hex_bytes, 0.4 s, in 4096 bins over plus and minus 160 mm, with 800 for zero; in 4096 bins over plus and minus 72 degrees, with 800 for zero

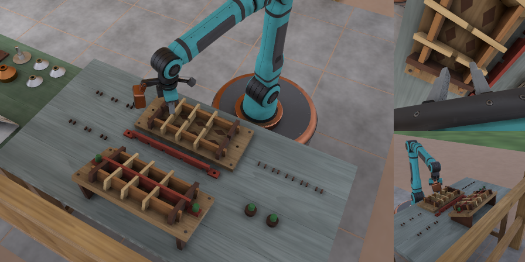R -105 1055 881, 0 100 0, 24 0 -97, 37. Camera 1175, 0 81 59, 100 0 0

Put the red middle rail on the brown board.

95499483E802801B6DAAB
